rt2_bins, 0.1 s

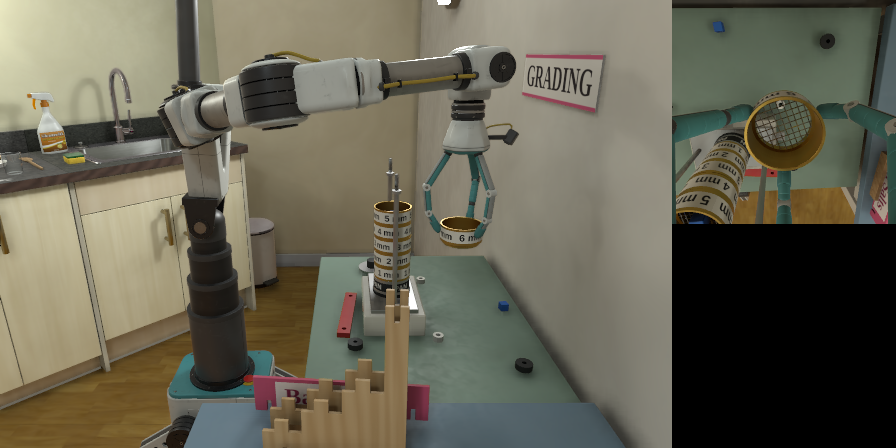R 602 -404 248, 0 -5 -100, -54 -84 4, 73, tips 0 -42 199, 37 22 199, -38 22 200. Base. Camera 356 -1303 569, 0 95 -33, 100 -1 -2

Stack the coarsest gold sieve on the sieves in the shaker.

0 118 141 139 127 127 126 170 128 128 128 128 128 128 128 128 128 128 128 128
